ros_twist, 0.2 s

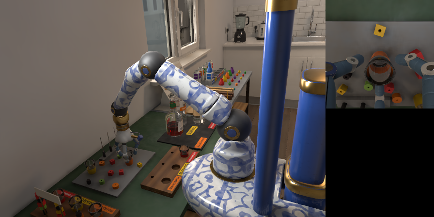R 572 -33 61, 1 0 -100, 46 89 0, 62, tips 0 -39 147, 34 19 147, -34 19 146. Base. Camera -103 709 707, 48 -79 -39, -87 -48 -9

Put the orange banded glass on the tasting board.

twist: {linear: {x: 0.000, y: 0.000, z: 0.000}, angular: {x: 0.00, y: 0.00, z: 0.00}}
gripper: {position: 0.053}
thumb: {thumb_x: 0.000, thumb_y: 0.024, thumb_z: 0.000}
index: {index_x: -0.022, index_y: -0.012, index_z: 0.000}
middle: {middle_x: 0.021, middle_y: -0.011, middle_z: 0.000}
cmd_vel: {linear: {x: 0.000, y: 0.000}, angular: {z: 0.00}}
